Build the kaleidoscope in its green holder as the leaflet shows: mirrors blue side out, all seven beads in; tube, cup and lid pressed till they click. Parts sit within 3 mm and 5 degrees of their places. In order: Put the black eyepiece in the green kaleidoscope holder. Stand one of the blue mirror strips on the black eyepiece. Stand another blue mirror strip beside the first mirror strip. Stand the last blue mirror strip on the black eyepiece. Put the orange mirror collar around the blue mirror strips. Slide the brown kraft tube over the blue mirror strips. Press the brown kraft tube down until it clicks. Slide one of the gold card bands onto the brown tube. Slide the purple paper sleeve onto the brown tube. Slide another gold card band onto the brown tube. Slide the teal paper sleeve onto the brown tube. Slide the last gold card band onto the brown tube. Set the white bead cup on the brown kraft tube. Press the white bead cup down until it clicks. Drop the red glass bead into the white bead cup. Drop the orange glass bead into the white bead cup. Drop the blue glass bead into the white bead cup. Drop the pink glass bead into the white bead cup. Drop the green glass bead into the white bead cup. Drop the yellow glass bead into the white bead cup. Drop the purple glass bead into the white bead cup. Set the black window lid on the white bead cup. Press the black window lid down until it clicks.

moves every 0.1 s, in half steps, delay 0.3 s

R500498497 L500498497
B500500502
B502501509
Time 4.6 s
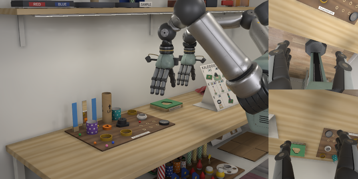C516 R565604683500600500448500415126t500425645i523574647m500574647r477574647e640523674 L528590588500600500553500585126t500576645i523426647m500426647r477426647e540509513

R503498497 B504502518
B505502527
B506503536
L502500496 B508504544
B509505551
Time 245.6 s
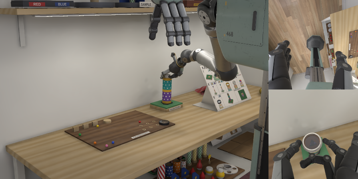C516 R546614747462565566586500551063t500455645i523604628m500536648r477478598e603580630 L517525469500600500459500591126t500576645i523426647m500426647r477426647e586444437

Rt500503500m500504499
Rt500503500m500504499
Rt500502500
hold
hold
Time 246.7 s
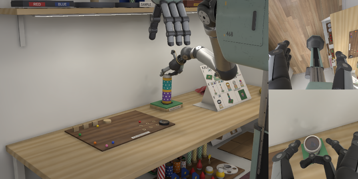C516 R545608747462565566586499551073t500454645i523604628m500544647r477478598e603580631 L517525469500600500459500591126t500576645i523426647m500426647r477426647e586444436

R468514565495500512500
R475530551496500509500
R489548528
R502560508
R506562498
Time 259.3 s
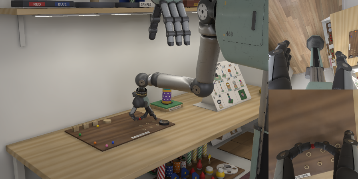C516 R501658670495599515586497550007t500485629i523589640m500510630r477590639e572594609 L517525469500600500459500591126t500576645i523426647m500426647r477426647e586444436

Ri500501499
Ri500500499r500505496
R509488510502502501500
R521472529506506500500
R537454550509512502500r500499501
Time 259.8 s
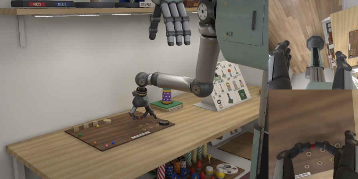C516 R501657670495599515586497550007t500485629i523590639m500510631r477593637e572594608 L517525469500600500459500591126t500576645i523426647m500426647r477426647e586444436

R549438569511516503500
R557428584513520503500
R558426588515520502500i500501500r500501499
R556426588516520504500
R556428588516520504500
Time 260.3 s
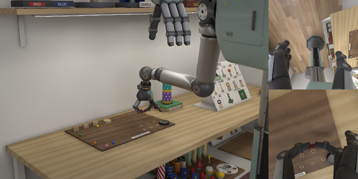C516 R508648681495598522590495543007t500485629i523590638m500510631r477595636e573594609 L517525469500600500459500591126t500576645i523426647m500426647r477426647e586444436

R558430590516520504500e511486545
R558432590516518504500e512482551
R559432593516518506500e515480552
R557436592516518506500e518476551
R557436592514518506500e521472552
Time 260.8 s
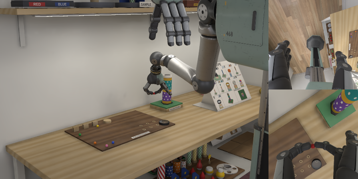C516 R523629706497593536597494524007t500485629i523591638m500510631r477593637e574592617 L517525469500600500459500591126t500576645i523426647m500426647r477426647e586444436

R557436592514518506500e523468554
R552450583514514506500e528470548
R540476560512510505500e531478535
R524492535507506504500
R512498513
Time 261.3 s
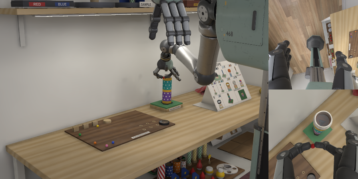C516 R539611733499587548600497506007t500485629i523591638m500510631r477593638e578585631 L517525469500600500459500591126t500576645i523426647m500426647r477426647e586444436

R504498501502502499500
hold
hold
hold
hold
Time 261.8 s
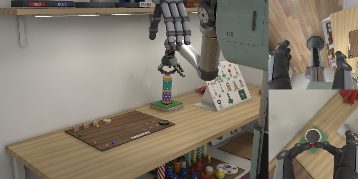C516 R544609742500585553600500501007t500485629i523591638m500510631r477593638e583582636 L517525469500600500459500591126t500576645i523426647m500426647r477426647e586444436

hold
R501500498
hold
hold
hold
R500506515
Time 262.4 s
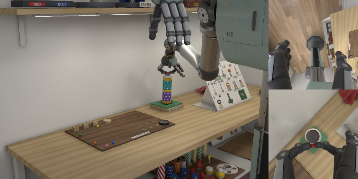C516 R544609742500584554600499501007t500485629i523591638m500510631r477593638e583582636 L517525469500600500459500591126t500576645i523426647m500426647r477426647e586444436

R495514526
R497508519
R502502506
hold
hold
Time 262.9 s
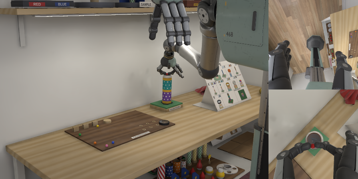C516 R543611745500585553600499500007t500485629i523591638m500510631r477593638e584580639 L517525469500600500459500591126t500576645i523426647m500426647r477426647e586444436

hold
R502498499
hold
hold
hold
R502496499
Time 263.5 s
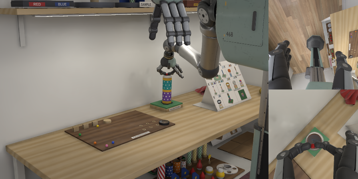C516 R543611745500584554600500500007t500485629i523591638m500510631r477593638e584579639 L517525468500600500459500591126t500576645i523426647m500426647r477426647e586444436

hold
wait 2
Rt500501500m500498499r500502499
Rt500501500m500499500r500501500
Rt500499500m500501500
hold
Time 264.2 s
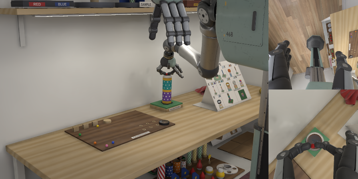C516 R543611746500584554600499500007t500485629i523591638m500510631r477593638e584579639 L517525469500600500459500591126t500576645i523426647m500426647r477426647e586444436

Rt500498500m500501500
Rm500501500
Rt500495499i500501500m500505499
Rt500493500i500506496m500508499r500506496
Rt500495500i500508494
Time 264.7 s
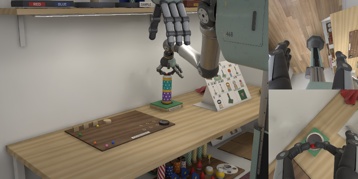C516 R543611746500584554600500500010t500484629i523591638m500512631r477592638e584579639 L517525469500600500459500591126t500576645i523426647m500426647r477426647e586444436

Rt500498500i500508494r500505496
Ri500506495r500507494
Ri500504497
R497494488500498500500i500502498
R486488473501494502500r500502498
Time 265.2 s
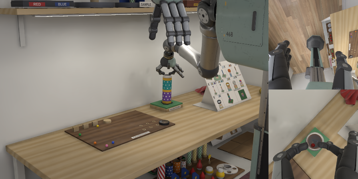C516 R543611746500584554600500500023t500478629i523598633m500519631r477597634e584579639 L517525469500600500459500591126t500576645i523426647m500426647r477426647e586444436

R470496446501488504500
R454518417503482503500
R443536400505478503500e526534437
R440540398505476503500e542524442
R440542396505476503500e543520440
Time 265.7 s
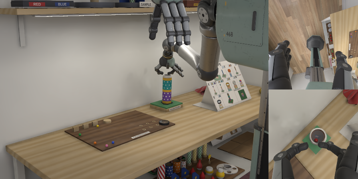C516 R539610740496584554600501505024t500478628i523602629m500520631r477602630e582583635 L517525469500600500459500591126t500576645i523426647m500426647r477426647e586444436

R440542398505478503500e546514450
R440540398504480501500e552502469
R440538398502482501500e550490492
R438538399500482500500e537486504
R440538396497484497500e516492506
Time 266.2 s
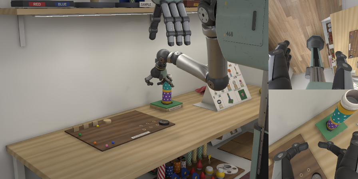C516 R522621712483581556596502526024t500478629i523603629m500520631r477602629e593590618 L517525468500600500459500591126t500576645i523426647m500426647r477426647e586444436

R437534395497486497500
R435534396495488495500
R436532399492488494500
R436530398490490493500
R436528399487492491500
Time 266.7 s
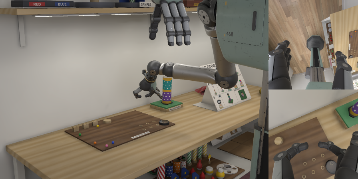C516 R504631684477581553591500541024t500478629i523603629m500520631r477602629e601586620 L517525469500600500459500591126t500576645i523426647m500426647r477426647e586444437

R434528398487492489500
R433528396487492489500
R434528398485492490500
R434528400485494490500
R434526400485494490500
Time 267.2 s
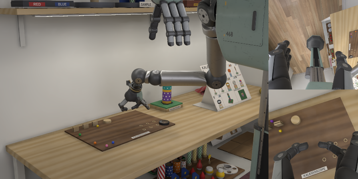C516 R485640655479588543587497549024t500478629i523603629m500520631r477602629e588589623 L517525469500600500459500591126t500576645i523426647m500426647r477426647e586444437

R434526400485492492500
R434528398485492492500
R436528399485494492500
R434528398483494490500
R441526409485494492500
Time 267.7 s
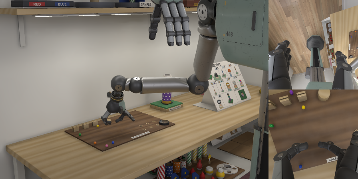C516 R466649627486595529583496555024t500478629i523603629m500520631r477602629e565593613 L517525469500600500459500591126t500576645i523426647m500426647r477426647e586444436

R455518429490494494500
R472510454493496498500
R488502480
R501498498
hold
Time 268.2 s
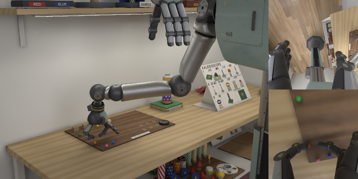C516 R450657602493598516580496560024t500478629i523603629m500520631r477602629e544591598 L517525468500600500459500591126t500576645i523426647m500426647r477426647e586444436

hold
hold
R506512500
R511524501
R512526499
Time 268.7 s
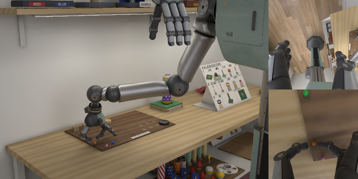C516 R448657599493599514579497561024t500478629i523603629m500520631r477602629e542590597 L517525469500600500459500591126t500576645i523426647m500426647r477426647e587444436

R509520495
R507510494
Rt500500501
hold
hold
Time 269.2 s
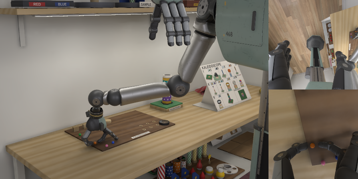C516 R450662599492599515579497561024t500479628i523603629m500520630r477602629e543591596 L517525468500600500459500591126t500576645i523426647m500426647r477426647e587444436

Rt500502501m500497500
R506504498t500504501m500496500
hold
Rm500496501
Rt500503501m500496501
Rm500496501
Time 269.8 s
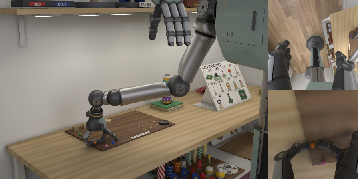C516 R450662598492599514579497561020t500480628i523603629m500518630r477602629e543591596 L517525468500600500459500591126t500576645i523426647m500426647r477426647e586444436

Rt500503501m500495500
Rt500503500
Rt500504500
hold
Rt500499500
Rt500500499i500497503m500495498r500497503
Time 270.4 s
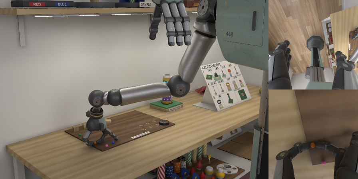C516 R450662598492599514579498561011t500483628i523603629m500512631r477602629e544591596 L517525468500600500459500591126t500576645i523426647m500426647r477426647e586444436

Rt500502499i500494505m500494497r500494505
hold
Ri500494505m500495498r500494505
Ri500494505r500494505
R504498499t500504499i500494505r500494505
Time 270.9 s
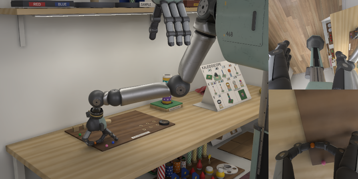C516 R450663598492599514579497561009t500483628i523601631m500510630r477602630e544591596 L517525468500600500459500591126t500576645i523426647m500426647r477426647e586444436

R504486501i500493505
R501476502t500504499m500495498r500494505
R501470502t500504499r500494505
R500474500i500498501r500493505
hold
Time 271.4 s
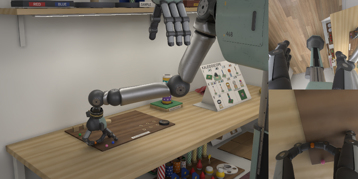C516 R450661599493599515579497561008t500484628i523592638m500510630r477598633e544591596 L517525468500600500459500591126t500576645i523426647m500426647r477426647e586444436

Ri500498501m500494497
Ri500497502r500496502
Ri500496502r500496502
Rr500496502
Rr500495503
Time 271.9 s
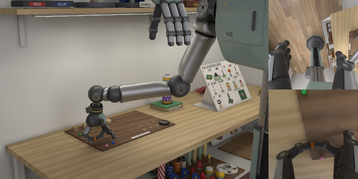C516 R450657599493599515579497561008t500485628i523587641m500510630r477589640e544591597 L517525468500600500459500591126t500576645i523426647m500426647r477426647e587444436

R515494510i500498501r500495503
R535490530505502503500i500497501r500496502
R560486552510504506500
R580480571512504507500
R594478582514504506500i500497501r500499500
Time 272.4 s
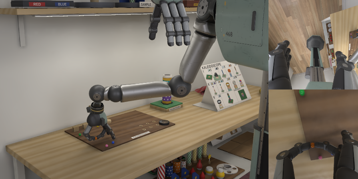C516 R452657601492599515579497561008t500485628i523583643m500510630r477582644e545591597 L517525468500600500459500591126t500576645i523426647m500426647r477426647e587444436

R596478583514506506500
R594478584514506506500r500498501
R592478582514506506500
R592478582514506506500
R594478584515506508500e599466551
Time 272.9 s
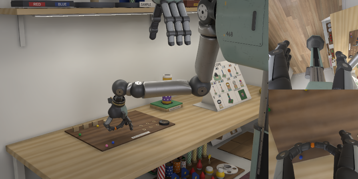C516 R474651622487595528582495556008t500485628i523578645m500510630r477579645e569594610 L517525469500600500459500591126t500576645i523426647m500426647r477426647e587444436

R592478584515504508500
R589476587512504507500
R585474588512506507500
R582470591512506507500e578472490
R575466595510504506500e562488462
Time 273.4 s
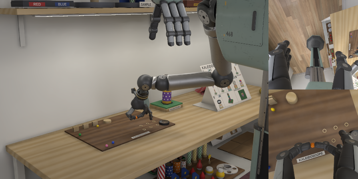C516 R499645646482590541585494552008t500485628i523578645m500510630r477578645e597586623 L517525469500600500459500591126t500576645i523426647m500426647r477426647e586444436

R567464599508504506500e538506435
R564460602506506507500e507522428
R561456607505506505500e476532436
R556452609505504503500e445536459
R552450612502504501500e422534489
